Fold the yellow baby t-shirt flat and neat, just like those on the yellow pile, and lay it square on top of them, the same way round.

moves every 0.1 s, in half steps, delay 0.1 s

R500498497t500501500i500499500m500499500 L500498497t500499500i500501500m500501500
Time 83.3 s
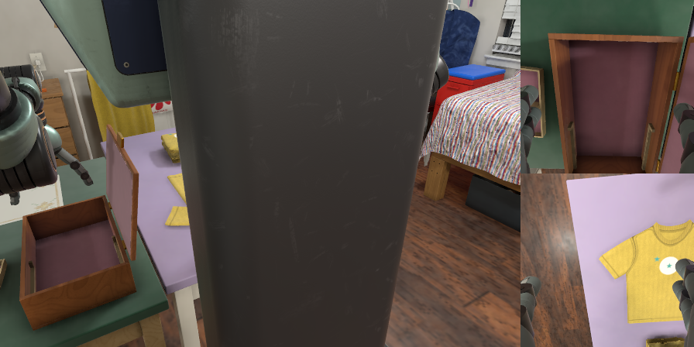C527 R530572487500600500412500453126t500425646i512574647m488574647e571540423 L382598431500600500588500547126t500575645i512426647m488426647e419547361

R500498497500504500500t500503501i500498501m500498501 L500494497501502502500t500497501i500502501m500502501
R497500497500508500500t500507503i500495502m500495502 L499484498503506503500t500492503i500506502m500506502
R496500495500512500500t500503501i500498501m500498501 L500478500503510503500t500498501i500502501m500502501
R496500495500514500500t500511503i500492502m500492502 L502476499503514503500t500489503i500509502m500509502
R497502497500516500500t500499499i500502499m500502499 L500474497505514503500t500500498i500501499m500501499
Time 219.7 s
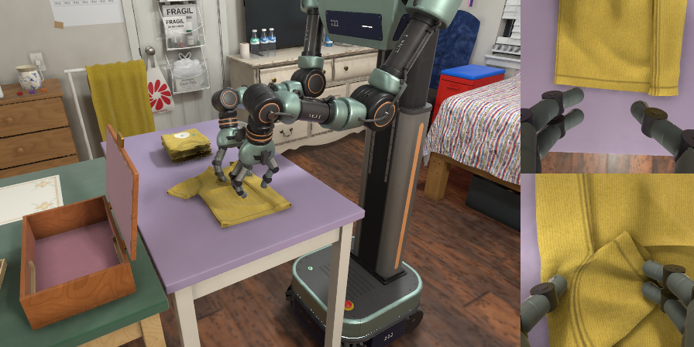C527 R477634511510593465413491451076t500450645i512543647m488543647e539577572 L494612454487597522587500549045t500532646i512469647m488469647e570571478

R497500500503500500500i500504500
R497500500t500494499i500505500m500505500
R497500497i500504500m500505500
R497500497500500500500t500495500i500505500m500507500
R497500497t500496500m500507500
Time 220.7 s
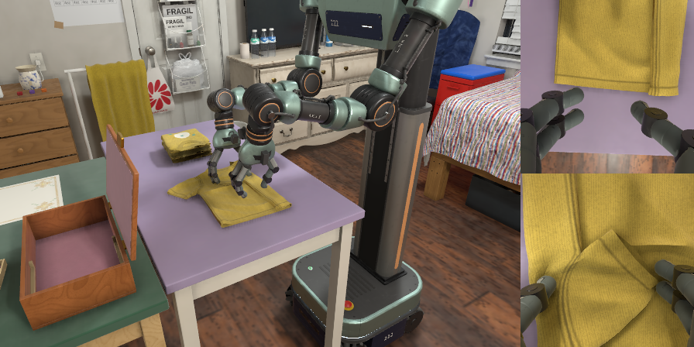C527 R474634510511594469413494450100t500440645i512555647m488558647e536576570 L494612454487597522587500549045t500532646i512469647m488469647e570571478

hold
R500498500
Rt500501500
hold
Rt500502500
Rt500503501
R500500500
Rt500503501
Rt500503501
Rt500504500
hold
Rt500504500
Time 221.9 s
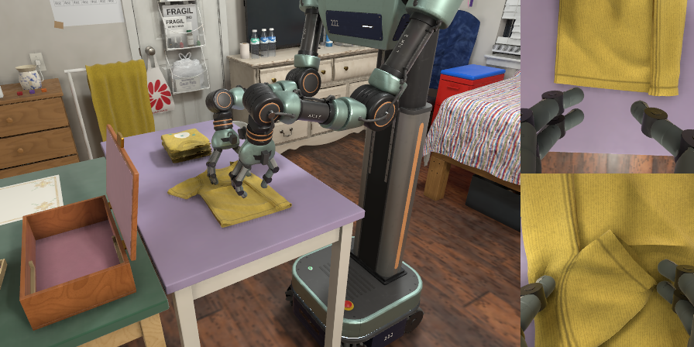C527 R474634509511594469413494450098t500442645i512557647m488558647e535576569 L494612454487597522587500549045t500532646i512469647m488469647e570571478

hold
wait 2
R500490500
R501480502
R500476503t500500501
R500476506t500499500
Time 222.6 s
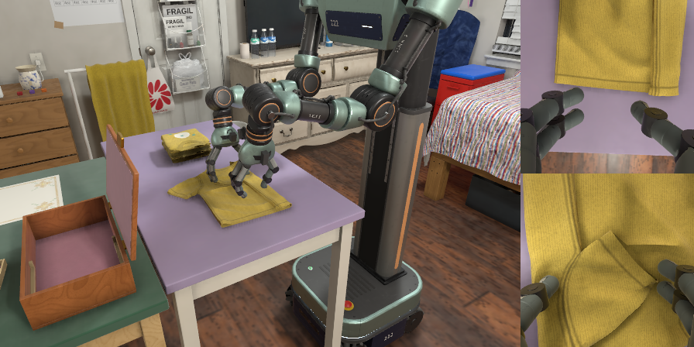C527 R474631510511594469413494451097t500443646i512557647m488558647e535576569 L494612454487597522587500549045t500532646i512469647m488469647e570571478

R498482507503500500500t500498500
R495490510506500500500t500500499
R488496510508500503500m500499500
R483498514511502504500m500501500
R480498517511502504500t500504501i500498500m500497500
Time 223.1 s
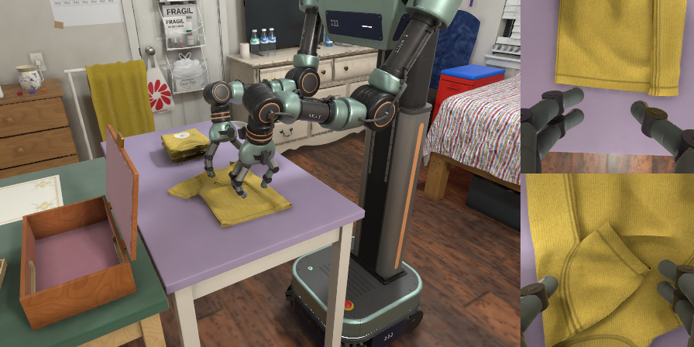C527 R471629512509596474413495451097t500443645i512557647m488557647e534575569 L494612454487597522587500549045t500532646i512469647m488469647e570571478

R477498520511500504500t500500501i500501500m500501500
R477498520511500504500t500504501i500498500m500497500
R482500518510500502500t500499500i500499500m500499500
R488502513510500502500i500499500
R492504509507500502500
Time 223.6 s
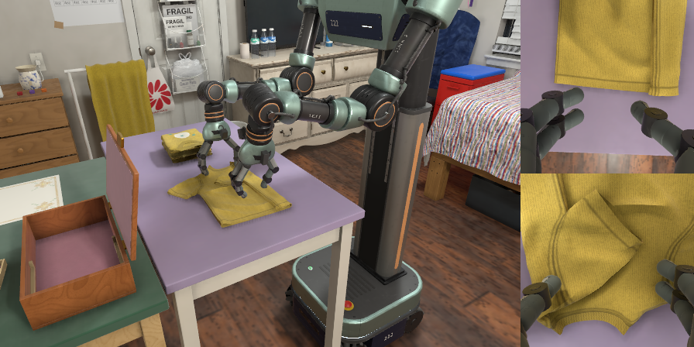C527 R465629517507598484413498451094t500445646i512556647m488556647e529574568 L494612454487597522587500549045t500532646i512469647m488469647e570571478

R498510507504500502500
R500518506
R501522504
R500518503t500498500i500502500m500502500
R501510502
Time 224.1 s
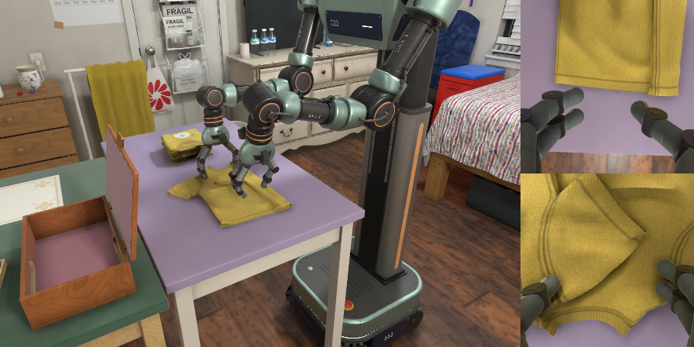C527 R464634518506599486413498451095t500444646i512556647m488556647e528574569 L494612454487597522587500549045t500532646i512469647m488469647e570571478

R501502502t500496500i500504500m500503500
R504500502t500496500
Rt500495500m500502500
R504500502t500496499
Rt500495499i500502500m500503500
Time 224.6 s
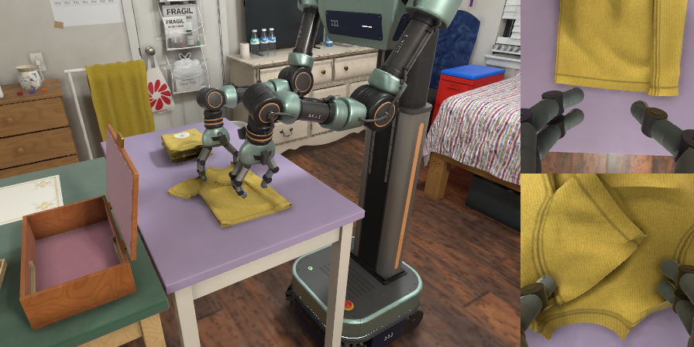C527 R464634518506599486413498451103t500439646i512559647m488559647e529574569 L494612454487597522587500549045t500532646i512469647m488469647e570571478

R503500503500500500500
hold
hold
Rt500496500i500502500m500503500
R504498502
hold
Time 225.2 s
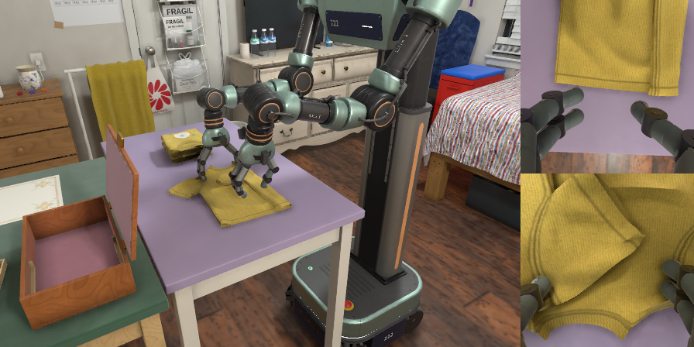C527 R465634519507599486413499451111t500434645i512562647m488563647e529574569 L494612454487597522587500549045t500532646i512469647m488469647e570571478

hold
Rt500498499i500503499m500502499
hold
Rt500496499i500504500m500504500
R503498503i500503500m500503500
Rt500497500
hold
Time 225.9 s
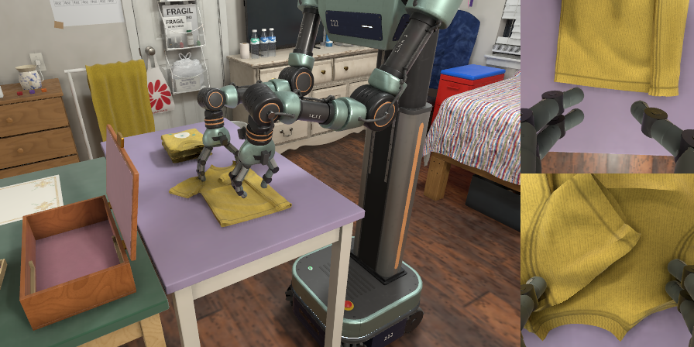C527 R465634519507599486413499451120t500430644i512567647m488567647e529575569 L494612454487597522587500549045t500532646i512469647m488469647e570571478

Rt500497500i500502500m500502500
R503498500
R504498502t500499501
Rt500501501
Rt500502501
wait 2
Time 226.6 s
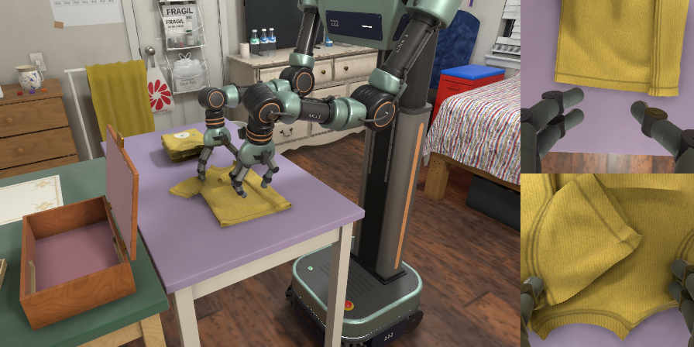C527 R465634519507599486413499451124t500428645i512569646m488569647e530575569 L494612454487597522587500549045t500532646i512469647m488469647e570571478

R500492500t500504502i500497501m500497501 L500498500
R500484500t500510503i500493502m500493502 L498496501
R500478500t500518504i500486503m500486503 L497496503
R501476502t500526503i500480503m500480503 L495496504t500501500i500499500m500499500
R501476502t500527501i500479502m500479502 L495496504
R500476500t500489496i500506497m500506497 L495496504499500498500
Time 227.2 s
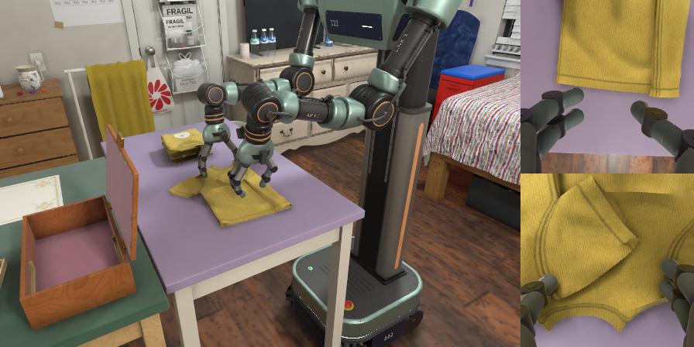C527 R465630519506599486413498451087t500450650i512553650m488553650e530575569 L493612454487597522587500549046t500532646i512469647m488469647e569570478

R497476497t500483496i500509497m500509497 L494494502
R496480495t500492498i500503498m500503498 L494494502498502501500i500499500
R495482491503500500500t500499498i500502499m500502499 L494494502498502501500
R492482488t500512500i500492500m500493500 L493494504
R486482483504502502500t500503499i500502499m500502499 L493494504499500498500
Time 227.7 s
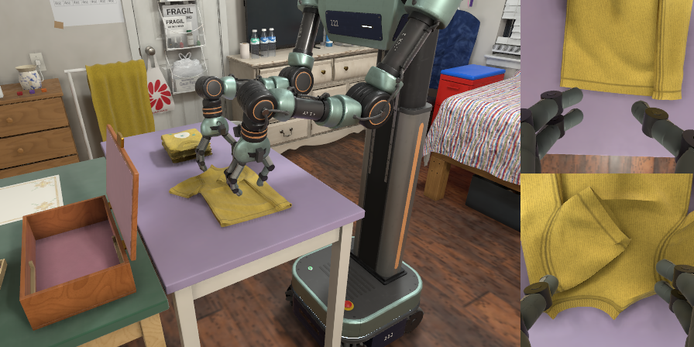C527 R464625517506599487413499451094t500444647i512555647m488555648e528573566 L491611455488597521587500548047t500533646i512468647m488469647e567569479

R483484480t500510499i500496500m500496500 L493496504t500501500m500499500
R479484476503500500500t500498499i500499499m500499499 L493494504
R478484474504500502500t500500499i500496499m500497499 L493494504498502501500
R477484470t500499500i500496500m500496500 L491494505
R477488470501502502500t500506500i500495500m500495500 L493494504499500498500t500501500i500499500m500499500
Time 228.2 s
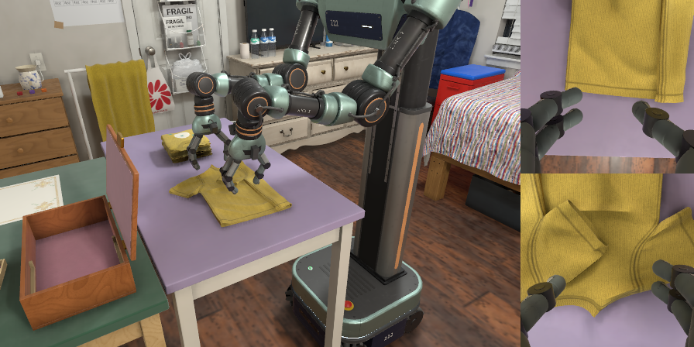C527 R458621511505599490413500451085t500449646i512550646m488551647e521568559 L488610455488597520588500548048t500533646i512468647m488468647e564567479

R475488471503502503500t500503500i500495500m500495500 L493494504499500498500
R477490473t500506500i500491500m500492500 L491494505
R478490474503500500500t500508500i500495500m500495500 L491492505
R479490479504500502500t500508500i500495500m500492500 L493492504t500501500i500499500m500499500
R480492480503502503500t500507500i500495500m500495500 L493494504497502500500
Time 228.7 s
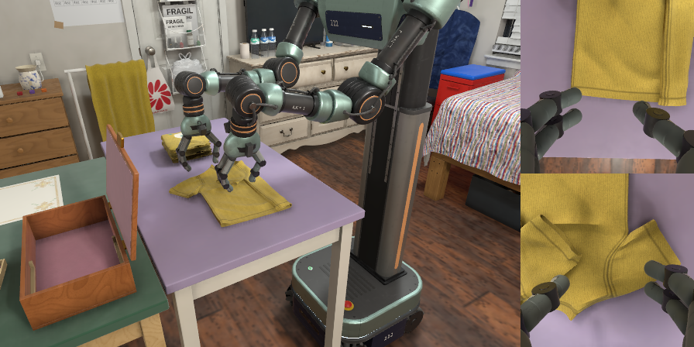C527 R451618503504600493412500452069t500457646i512542647m488543647e513562553 L485609456489597520588500548050t500534646i512467647m488467647e562566480

R483492480i500495500m500492500 L494496505
R483492480501502502500t500505500i500495500m500495500 L494496505
R483494483t500505500i500495500m500495500 L494494502i500499500m500499500
R483494483501500502500t500505500i500495500m500495500 L494494502
R484494485503500503500t500505500i500495500m500495500 L494494502
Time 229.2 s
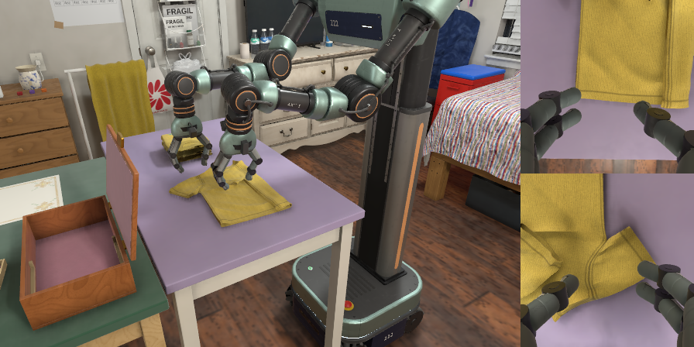C527 R446617498503600495412500453054t500465646i512536647m488535647e507555549 L483608457490598519588500547051t500535646i512467647m488466647e560564480

R488494486t500505500i500495500m500495500 L495496504499500498500
R490496488501500502500t500505500i500495500m500495500 L497496503
R491496489t500504500i500495500m500495500 L497496503
R492496491501502502500i500498500m500498500
Rt500509498i500493499m500493499 L500496503
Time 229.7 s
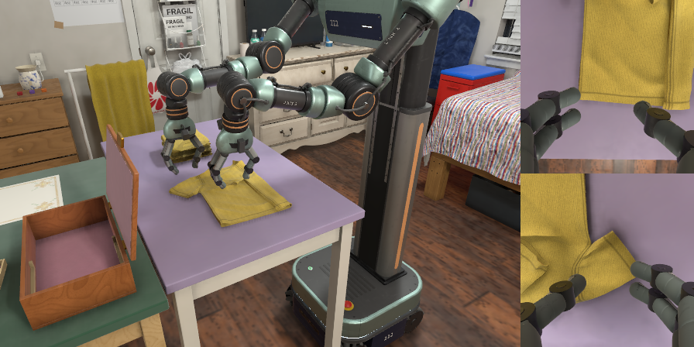C527 R442617494502600496412500453040t500471646i512529647m488528647e502548546 L481607457490598518588500547052t500535646i512466647m488466647e558563480

Rt500501500i500497500m500498500 L501496502
Ri500498500
hold
hold
R501498502
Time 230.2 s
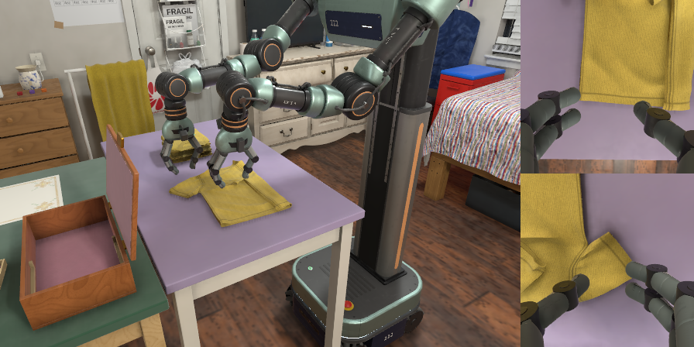C527 R441617494501600497411500454035t500473646i512526647m488525647e502548546 L481607457490598518588500547052t500535646i512466647m488466647e558563480

R501502502 L501504502
R501514502e494512500 L501516502e497516497
R503530503e496532498 L503532500e497534497
R503542503e494540500 L503542500e497542497
R501540502e494536500 L501540502e497540497
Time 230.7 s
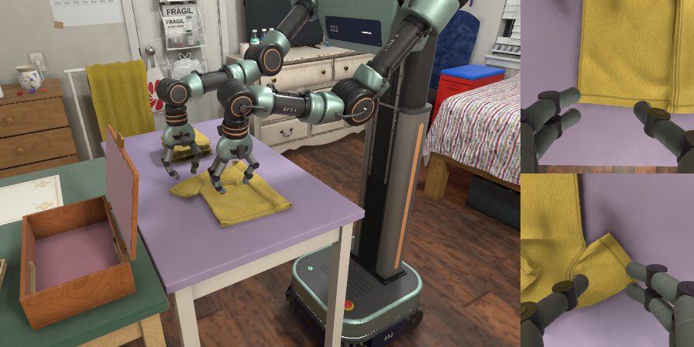C527 R441623494502600497411500454036t500473646i512526647m488525647e502554546 L481614457490598518588500547052t500535646i512466647m488466647e558570480

R501530502e496532498 L501532502e496534498
R504514502e496518498 L501514502e496520498
R504502502
hold
hold
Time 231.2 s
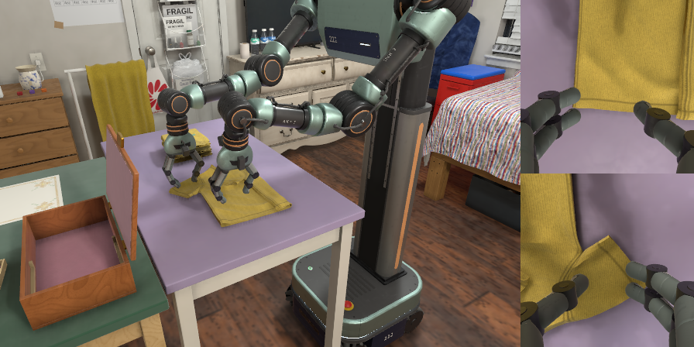C527 R441628493501600497411500454036t500473646i512526647m488525647e502560546 L481618457490598518588500547052t500535646i512466647m488466647e558575480

hold
R500502503
R500508503
R498514504
R498518504501498502500
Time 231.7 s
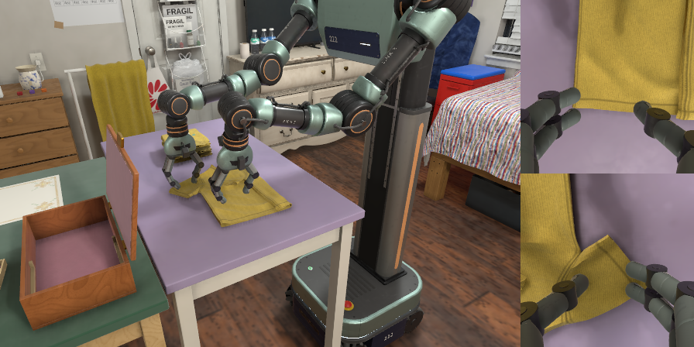C527 R441630494501600497411500454036t500473646i512526647m488525647e501559546 L481618457490598518588500547052t500535646i512466647m488466647e558575480

R498518504
R497518503
R498514504
R501510504
R503504503501500502500
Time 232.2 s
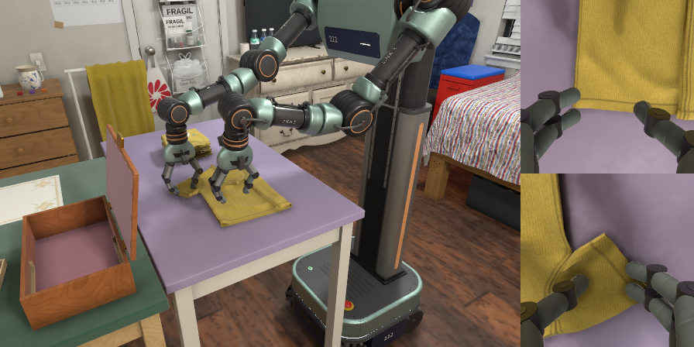C527 R439635494501600497412500453036t500473646i512526647m488525647e498555545 L481618457490598518588500547052t500535646i512466647m488466647e558575480

Rm500501500
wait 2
Rt500501500
R505502503t500507498i500495499m500495499
Rt500517495i500488497m500488497
R507502505t500525490i500481494m500481494
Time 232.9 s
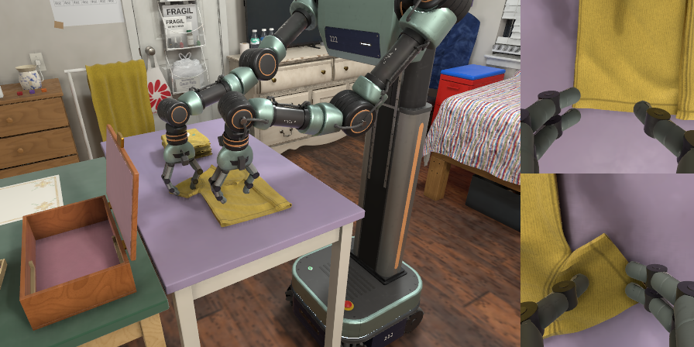C527 R439635494500600498412499453031t500476645i512524646m488524646e498555545 L481618457490598518588500547052t500535646i512466647m488466647e558575480

Rt500524489i500480493m500480493
R507498505t500517492i500484495m500484495
Rt500507499i500492499m500492499
R505496503t500503501i500495500m500495500
R505496503t500503501
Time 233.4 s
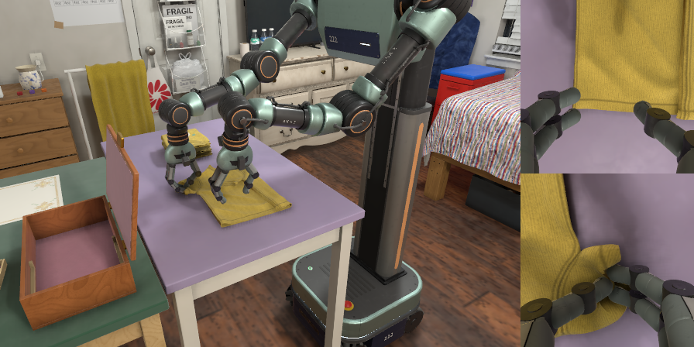C527 R440635495500600498412499453000t500496639i512508643m488508643e500557546 L481618457490598518588500547052t500535646i512466647m488466647e558575480

R505498503t500502500i500496499m500496499
R505498503t500501501i500497499m500496499
Rt500502500i500496499
R505498503t500505499i500493498m500493498
R505498503t500508497i500491497m500490497
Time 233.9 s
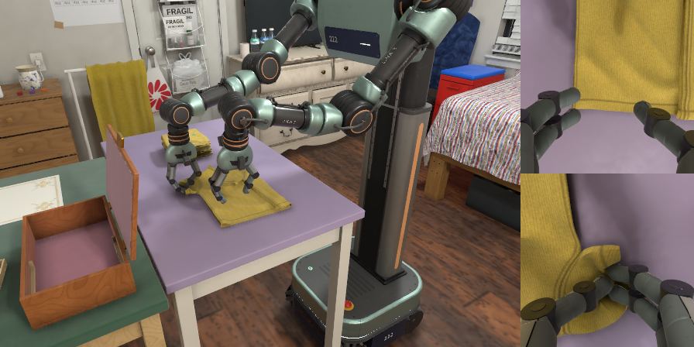C527 R441635495500600498412499453000t500496640i512508644m488508644e500558546 L481618457490598518588500547052t500535646i512466647m488466647e558575480

R507498505t500513493i500486494m500486494
Rt500515492i500485493m500484493
R505498503t500516491i500484492m500484492
R505498503
Rm500484492
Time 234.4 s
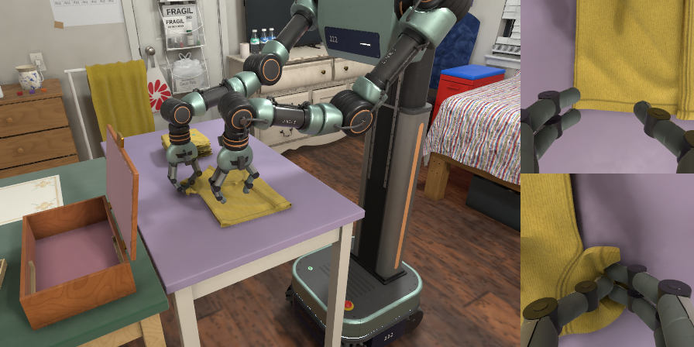C527 R441635495500600498412500453000t500497641i512507644m488508645e502560546 L481618457490598518588500547052t500535646i512466647m488466647e558575480

hold
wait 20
R503492503499500498500
R503484503496500498500
R505478503494500500500
R507476505494500500500
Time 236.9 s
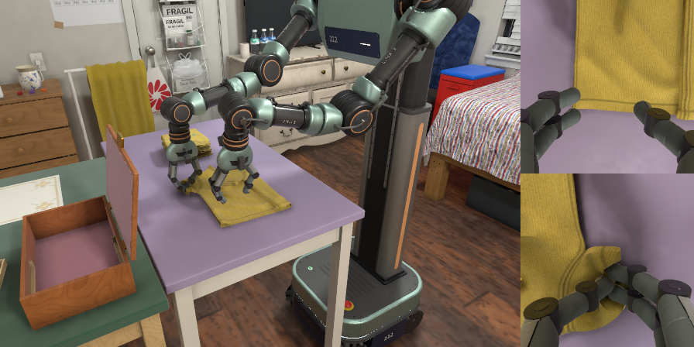C527 R441633496501600496412499453000t500497641i512507644m488508645e503562548 L481618457490598518588500547052t500535646i512466647m488466647e558575480

R510474505493500501500
R509474508493500501500
R511474506493500501500
R512474508490500501500
R516476510489500502500
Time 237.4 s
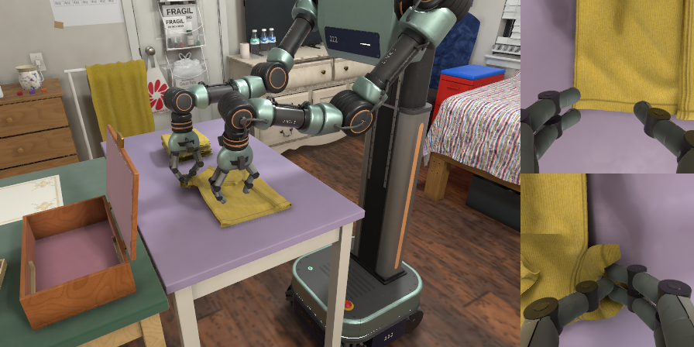C527 R443627497500599490412496453000t500497641i512507644m488508645e508569551 L481618457490598518588500547052t500535646i512466647m488466647e558575480

R520476514489500502500
R524476516489498502500
R527478516487498503500
R527484516487500503500m500483492
R527488516487500503500
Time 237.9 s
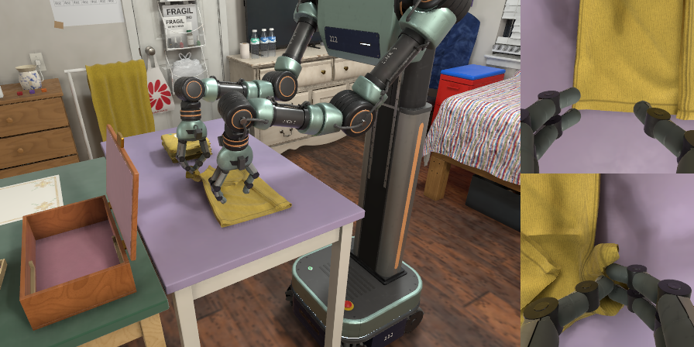C527 R449621500498597478412488454000t500497641i512507644m488508645e517577557 L481618457490598518588500547052t500535646i512466647m488466647e558575480

R527490516487498503500
R526492515489498502500t500516491
R526496515490498501500
R524498516491498502500
R523496514490498503500i500484493
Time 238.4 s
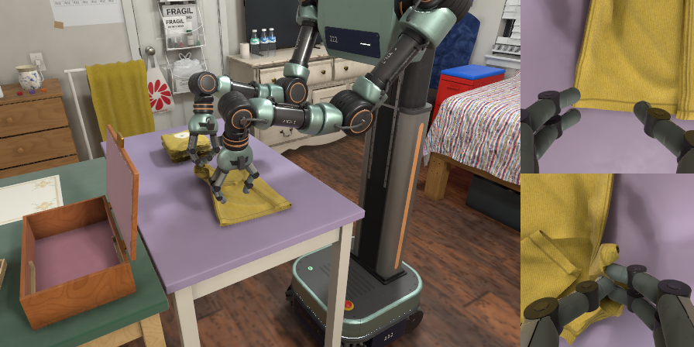C527 R456619504496594467413481454000t500497641i512507644m488507645e526583563 L481618457490598518588500547052t500535646i512466647m488466647e558574480

R523496512491498502500
R523498512493498501500i500483492
R522498510493500501500
R519498510493500501500t500517490m500483491
R515498508496498501500
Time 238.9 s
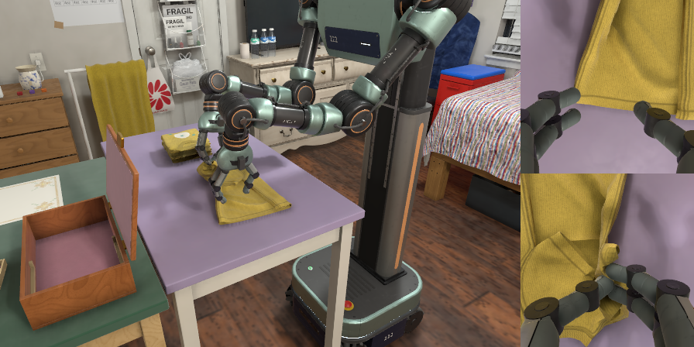C527 R462619507495591460414475455000t500497641i512507645m488507645e532586569 L481618457490598518588500547052t500535646i512466647m488466647e558574480

R510498505
R504498502498500501500
hold
R501498502
Lt500502500i500498500m500498500
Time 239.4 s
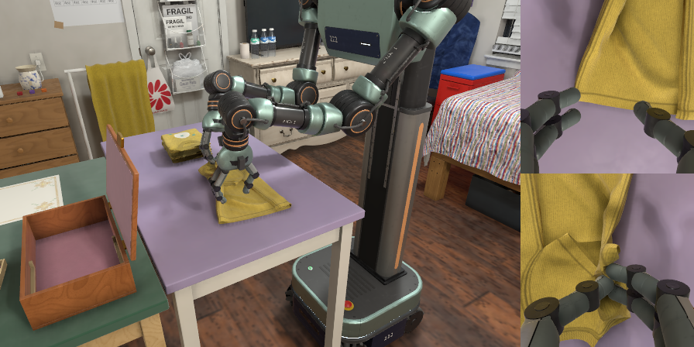C527 R463619508494591458415474455000t500497641i512507645m488507645e534587570 L481618457490598518588500547052t500535646i512466647m488466647e558574480

L498498504t500503500
L492498509503502500500
L488498513506502500500t500504500i500496500m500496500
L486500515506500500500t500502500i500497500m500498500
L485502516507500499500t500506500i500493500m500493500
L483502517507500499500t500502500i500498500m500498500
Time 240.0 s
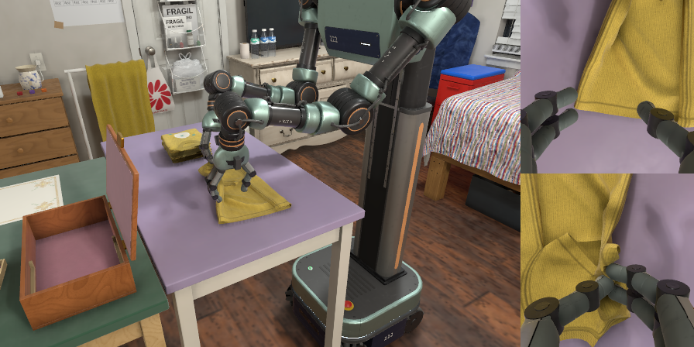C527 R463619508494591458415474455000t500497641i512507645m488507645e534587570 L478619460491597522589498546059t500539646i512462647m488463647e555572480

L483504517507500499500t500508500i500492500m500491500
L485506516510500499500t500502500i500498500m500498500
L489506515510500499500t500508500i500492500m500492500
L492510512507500499500
L492514512507500499500
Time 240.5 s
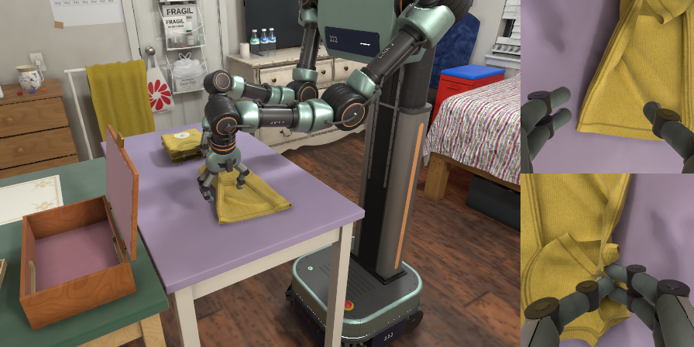C527 R463619508494591458415474455000t500497641i512507645m488507645e534587570 L474621465492595530589493546074t500546646i512455647m488455647e552569477

L495518512507500499500
L498522510
L497524508504500499500
L498526507504498499500
L501524504504498499500
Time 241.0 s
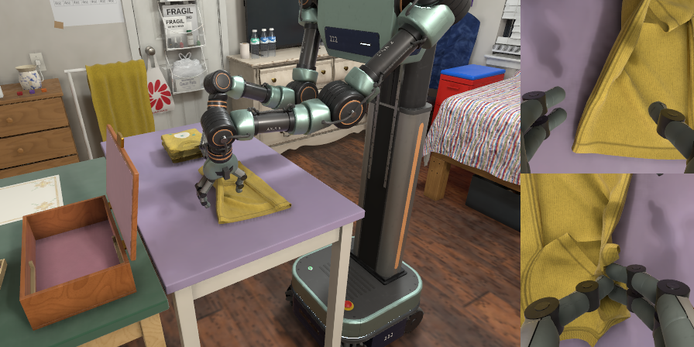C527 R463619508494591458415474455000t500497641i512507645m488507645e534587570 L472627467493594535588489545081t500550646i512452647m488452647e550567475

L501522504
L500516503503500500500
L501510502
hold
hold
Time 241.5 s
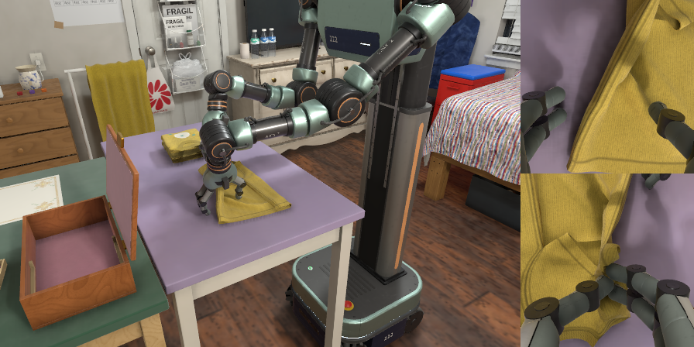C527 R463619508494591458415474455000t500497641i512507645m488507645e534587570 L471632468494593537588488546081t500550646i512452647m488452647e549565474

L504496507502500499500t500499500i500501500m500501500
L505496512506500498500t500497500i500503500m500503500
L505496515507500496500t500493500i500504500m500504500
L505496512507498496500t500497500i500503500m500503500
L506496513507498496500t500496500i500504500m500504500
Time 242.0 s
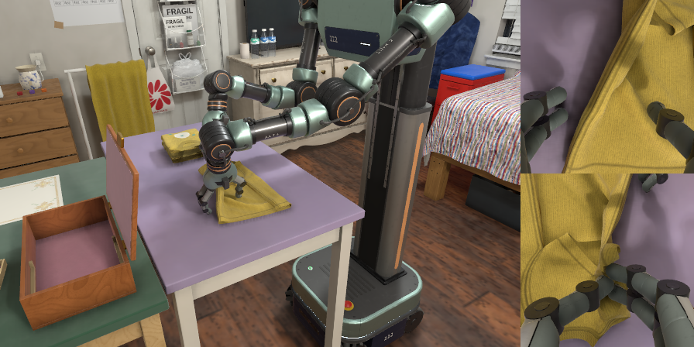C527 R463619508494591458415474455000t500497641i512507645m488507645e534587570 L472632470496591541588484545074t500546646i512454647m488454647e548564473

L508496512507500496500t500488499i500510499m500510499
L509496511507500496500t500501500i500501500m500501500
L508496509506500495500t500491499i500509499m500509499
L509496508508500493500t500503500i500499500m500499500
L509494508508500493500t500499500
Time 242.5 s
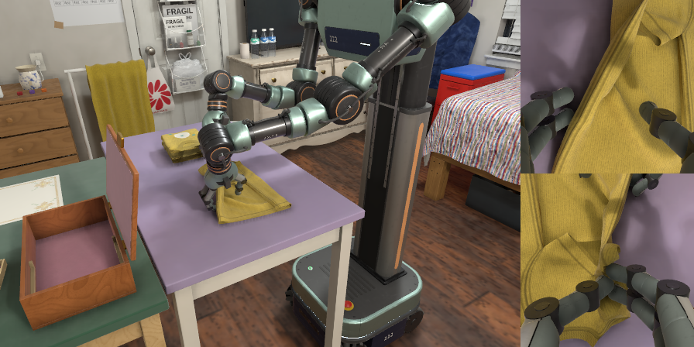C527 R463619508494591458415474455000t500497641i512507645m488507645e534587570 L473631473499588547587477544060t500539645i512461646m488461646e547562472

L509496508505498493500i500499500m500499500
L511496509505498493500
L512494508506500492500t500493499i500506500m500506500
L511492506505500493500t500497500i500503500m500503500
L512490505502500493500t500495499i500504500m500504500
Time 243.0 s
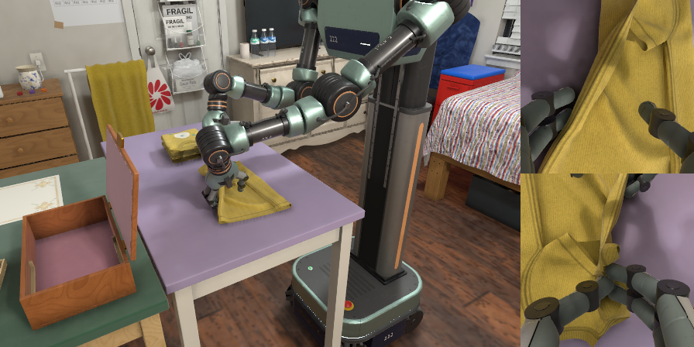C527 R463619508494591458415474455000t500497641i512507645m488507645e534587570 L475630475505585552584469544057t500537645i512463646m488463646e545560471

L514490504500500494500t500487498i500510499m500510499
L515486503500502494500t500498500i500502500m500502500
L514486501t500491499i500508499m500508499
L511488498499502496500t500504502i500500501m500500501
L513490494t500502501i500499501m500499501
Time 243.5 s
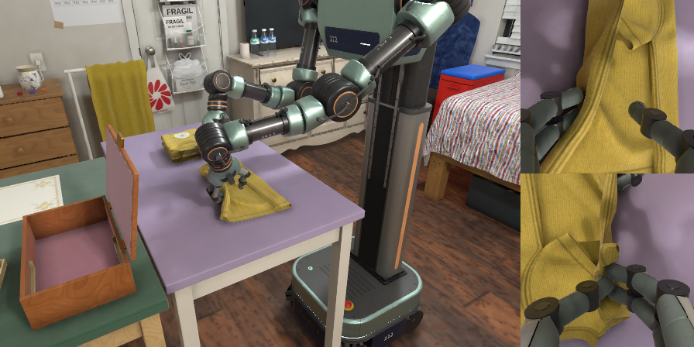C527 R463619508494591458415474455000t500497641i512507645m488507645e534587570 L478628476509585552583464543041t500528644i512470646m488470646e546562472

L512488492497502497500t500503501i500500501m500500501
L511490491496502495500
L509494495i500501500m500501500
hold
hold
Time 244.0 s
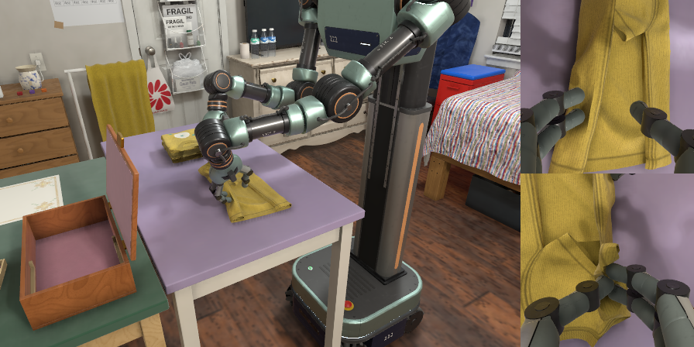C527 R463619508494591458415474455000t500497641i512507645m488507645e534587570 L481626474513585550582463542044t500531645i512470647m488470647e547562472

hold
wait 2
L496494495498500501500
L492490491496500501500
L488490486493502501500
L487490482491502502500t500499500i500501500m500501500
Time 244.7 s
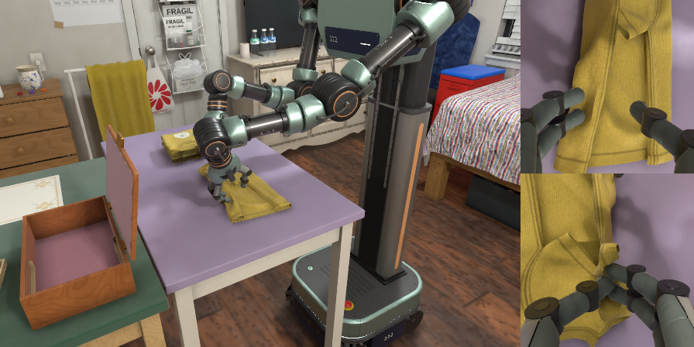C527 R463619508494591458415474455000t500497641i512507645m488507645e534587570 L479625472513587548583464543044t500531645i512470647m488470647e545560471

L489492481491502502500
L492494478491504502500
L492498475489504502500m500501500
L494502471487504500500i500501500
L495504470487504500500t500499500
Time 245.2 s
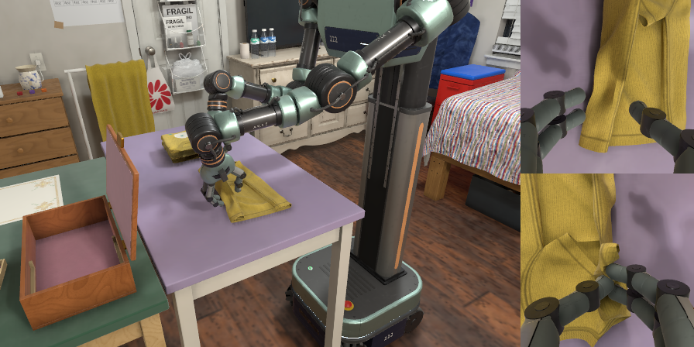C527 R463619508494591458415474455000t500497641i512507645m488507645e534587570 L475625465513591539585469543042t500530645i512471647m488471647e541553468

L501506470486502502500m500501500
L506508474486502502500i500501500
L510510478487504500500
L510510484490502501500
L512514490494502500500
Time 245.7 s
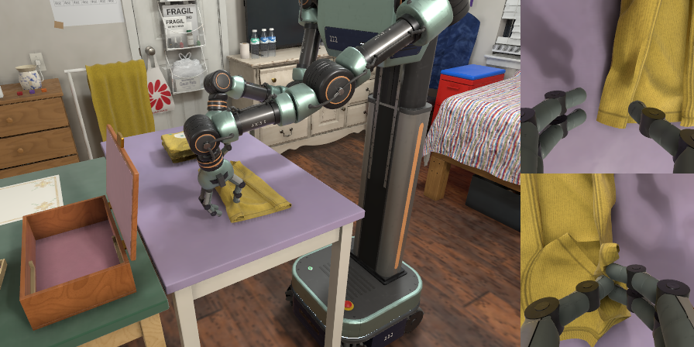C527 R463619508494591458415474455000t500497641i512507645m488507645e534587570 L476628457514595528586475544040t500529645i512472647m488472647e541552467

L512516492494502500500
L512514495
L514508501499500498500
L514498504499500496500
L515494508500500494500
